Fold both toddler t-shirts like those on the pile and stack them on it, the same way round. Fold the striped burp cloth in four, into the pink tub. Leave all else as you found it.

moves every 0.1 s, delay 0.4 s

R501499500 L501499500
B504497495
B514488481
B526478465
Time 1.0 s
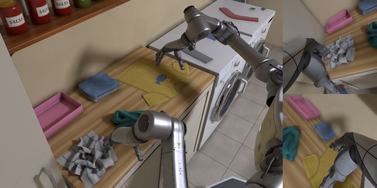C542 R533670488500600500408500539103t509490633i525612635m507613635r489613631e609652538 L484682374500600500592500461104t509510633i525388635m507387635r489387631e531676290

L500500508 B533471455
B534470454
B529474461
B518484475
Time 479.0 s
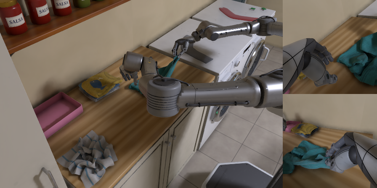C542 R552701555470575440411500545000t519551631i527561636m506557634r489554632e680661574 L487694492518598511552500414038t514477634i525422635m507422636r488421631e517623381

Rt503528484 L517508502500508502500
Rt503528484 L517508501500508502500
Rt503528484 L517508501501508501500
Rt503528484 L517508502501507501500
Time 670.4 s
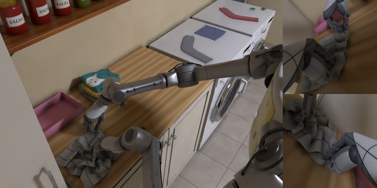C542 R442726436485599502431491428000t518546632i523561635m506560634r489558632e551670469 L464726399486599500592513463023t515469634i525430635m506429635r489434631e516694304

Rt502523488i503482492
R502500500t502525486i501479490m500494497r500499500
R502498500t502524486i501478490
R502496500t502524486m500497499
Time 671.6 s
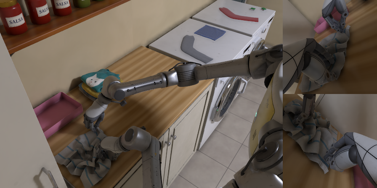C542 R442724436486599502431491428000t520557628i526561636m506551630r489555632e552670470 L464726399486599500592513463024t515469634i525430635m506429635r489434631e516694304

Rt500501498i497489496m501503502
Rt499493502i498494499m501505503
Rt498489503i498497500m501506503
Ri499498500 L501499500
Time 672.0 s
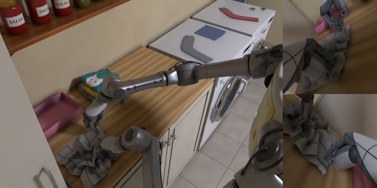C542 R442722436485599502431491428000t520557629i527561636m506551631r489555632e551669470 L464726399486599500592513463024t515469634i525430635m506429635r489434631e516694304

hold
Rt499495501
Rt500499500
Ri499499499
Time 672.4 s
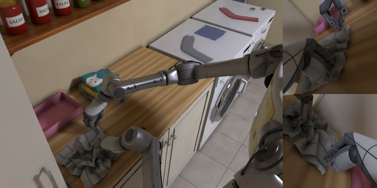C542 R442721436485599502431491428000t519552630i526560637m506553633r489555632e551668471 L464726399486599500592513463024t515469634i525430635m506429635r489434631e516694304

Rt500501500
Rt500499501m500501500r500501500
Rt499495502i500504501m500504501r500505500
R502498500501501500500t499492502i500506501m500506501r500508500
Rt499495501i500505500m500504500r500506500
R503499500t499495501i500505499m500505500r500507500
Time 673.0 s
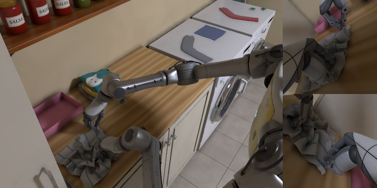C542 R442721436486599502431491428000t518545632i525558635m507557634r489555632e551669471 L464726399486599500592513463024t515469634i525430635m506429635r489434631e516694304

R503499500500500499500t500499500i500501499m500501500r500502500
Rt499496500i500504500m500504500r500504500
R501498499501501500500t500498500i500502500m500502500r500501500
R502499499501501500500t499495500i500505500m500505500r500505500
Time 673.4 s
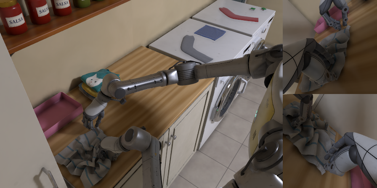C542 R442721436486599503430492429008t517538634i525563636m507563635r489563632e552669471 L464726399486599500592513463024t515469634i525430635m506429635r489434631e516694304

Rt500498500i500502500m500502500r500502500
Rt499495500i500504500m500504500r500505500
R502499501501500499500t500498500i500502500m500502500r500502500
Rt499495500i500505500m500505500r500505500
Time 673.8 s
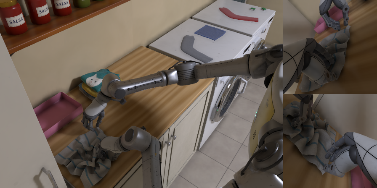C542 R443721436487599504430493429015t516535634i525566635m507567635r489567632e551668471 L464726399486599500592513463024t515469634i525430635m506429635r489434631e516694304

R502498499t500498500i500502500m500502500r500502500
R502498499500501500500t499496500i500504500m500504500r500504500
R502499500t500498500i500502500m500502500r500501500
R502499501501501500500t499495500i500505500m500505500r500504500
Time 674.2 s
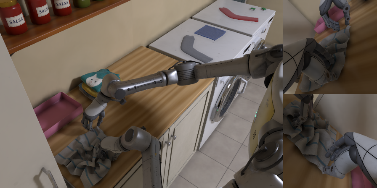C542 R443721436488599505430495429023t515531634i525570635m507571635r489571632e551668470 L464726399486599500592513463024t515469634i525430635m506429635r489434631e516694304

Rt500498500i500502500m500502500r500502500
R502499500t499496500i500504500m500504500r500505500
R502499500501500499500t499494500i500506500m500506500r500507500
R502500500t499494500
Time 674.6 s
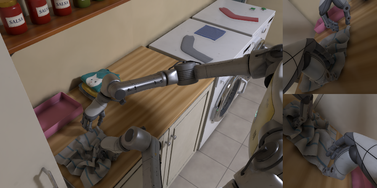C542 R443721436488599505429495430031t515527634i525575635m507575635r489575632e551668470 L464726399486599500592513463024t515469634i525430635m506429635r489434631e516694304

R501500500500500500500
R501501500
R502502500
R502503500
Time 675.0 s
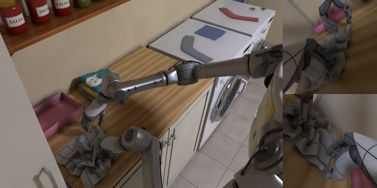C542 R443721436489599507429497430043t514521634i525581635m507581635r489582632e551668470 L464726399486599500592513463024t515469634i525430635m506429635r489434631e516694304

R502504500
R502505500
R502505500
R502505500
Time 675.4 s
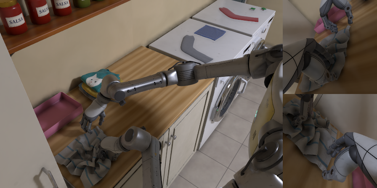C542 R443723436489599506429496430048t513519634i525583635m507583635r489584632e551668469 L464726399486599500592513463024t515469634i525430635m506429635r489434631e516694304

R502505500
hold
hold
Rt500502500i500498500m499499500r500498500
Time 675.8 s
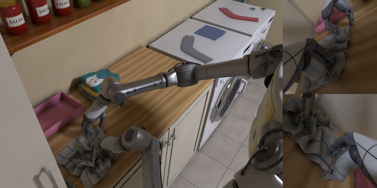C542 R443725436489599506429497430048t513519634i525583635m507583635r489584632e551669469 L464726399486599500592513463024t515469634i525430635m506429635r489434631e516694304

Rt500505500i499498500r500495500
Rt501517497i499492499m500496499r500495500
R502500500499500501500t502524495i499488498m500494499r500496500
Rt503531490i499483496m500490498r500496500
Rt503529489i499482495m500488498r500495500
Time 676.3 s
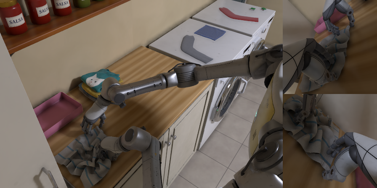C542 R443726436489599507429497430047t513519634i525582635m506582635r489583632e551669468 L464726398486599500592513463024t515469634i525430635m506429635r489434631e516694304

Rt501521492i499486496m500489498r500494500
R502498500499500501500t500513495i499488497m500491498r500493500
Rt500512495m500494499r500493500
Rt500511495i498486496m500496500r500494500
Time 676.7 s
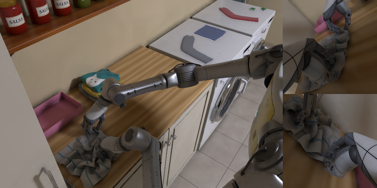C542 R443727436488599506429496430006t519548627i524566632m506574633r489577632e551670468 L464726399486599500592513463024t515470634i525430635m506429635r489434631e516694304

Rt500510496m500497500r500495500
R501499500499500501500t500513494i498485495m500496499r500496500
Rt500514494i499484495m500495499r500496500
R502499501499500501500t501517492i499483494m500495499
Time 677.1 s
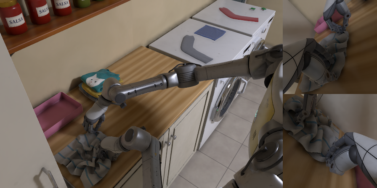C542 R443726436488599505429495430000t519552627i524565633m506563632r489568632e552670469 L464726399486599500592513463024t515470634i525430635m506429635r489434631e516694304

R502499501499500501500t501519490i498481492m499494498r500498499
R502499501499500501500t501520490i497480492m499493498r500498499
Rt501518491i497481493m500494498r500498500
Rt501517491i497482493r500498500
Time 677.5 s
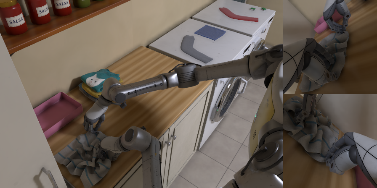C542 R443726436487599504429493430000t519552629i524564634m507561633r489563632e552671469 L464726399486599500592513463024t515470634i525430635m506429635r489434631e516694304

Rt501520490i497480492m500494498r500498500
Rt502522488i497479491m500493497
Rt502523488i497478491r500499500
Rt502523487r500499500
Rt502523487m499492497
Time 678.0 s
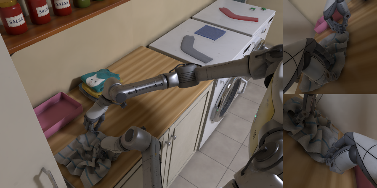C542 R443726436486599503429492430000t519552629i524564635m506560633r489560631e552671470 L464726398486599500592513463024t515470634i525430635m506429635r489434631e516694304

Rt502524487i499477490r500499500
Rt502524487
Rt502524487r500499500
Rt502525486
Rt502525486
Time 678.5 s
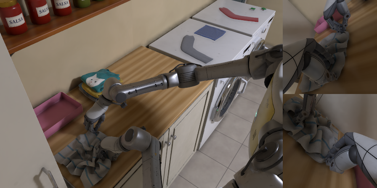C542 R443726436486599503429492430000t519552630i522564635m506559633r489558631e552671470 L464726399486599500592513463024t515470634i525430635m506429635r489434631e516694304

R502499500t502525486i503476490
Rt502525486
Rt502524486
Rt502525486
Rt502525486
Rt502524486
R502499501t502525486m501495497
Rt502525486
Rt502525486
Rt502524486r500499500
Rt502524486m500494497
R502498500t502524486
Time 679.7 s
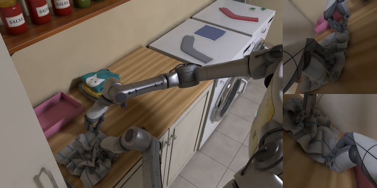C542 R443726436486599503429492430000t519552630i518564635m505556633r489557631e552671470 L464726399486599500592513463024t515470634i525430635m506429635r489434631e516694304

R502497500t502524486
R502495500t502524486
R502494500t502525486
R502494500t502525486
R502494500t502524486
R501494500t502525486
R501495501t502525486
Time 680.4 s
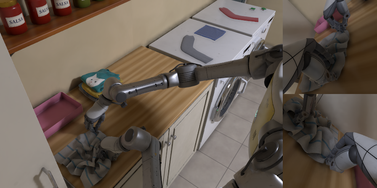C542 R443726436486599503429492430000t519552630i518564635m505556633r489556631e553671470 L464726399486599500592513463024t515470634i525430635m506429635r489434631e516694304

R502495500t502525485
R502494500t502525485
R502494500t502525485
R502495500t502525485
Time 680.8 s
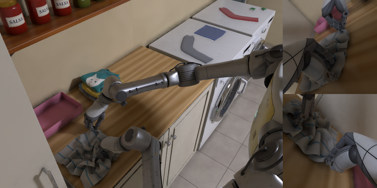C542 R443724436486599503429492430000t519553630i518564635m505556633r489556631e553671471 L464726399486599500592513463024t515470634i525430635m506429635r489434631e516694304

R502496500t502525485
Rt502525485
Rt502525485
Rt502525485
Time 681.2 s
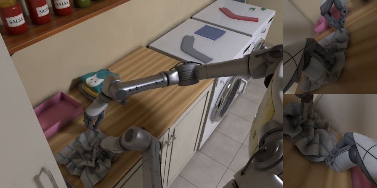C542 R443722436486599503429492430000t519553630i518564636m505556633r489556631e553670471 L464726399486599500592513463024t515470634i525430635m506429635r489434631e516694304

Rt502525485
R501498501500501501500t502525485
R501498504t502525485
R502498507500501500500t502525485
R502499508500502500500t502525485
R502498507t502525485
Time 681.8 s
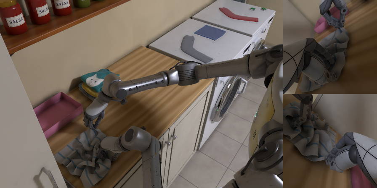C542 R443721436486599503429492430000t519553630i518564636m505556633r489556631e553670472 L464726399486599500592513463024t515470634i525430635m506429635r489434631e516694304

R502498507500502500500t502525485
R502498508t502525485
R502499508500501500500t502525485
R502499507500502500500t502525485
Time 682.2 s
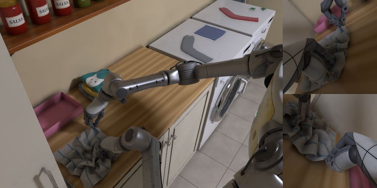C542 R443721439485599503427492432000t519553630i518564635m505556633r489556631e553670473 L464726399486599500592513463024t515470634i525430635m506429635r489434631e516694304

R502498507t502525485
R502498507500501500500t502525485
R502498507500502500500t502525485
R501498507t502525485
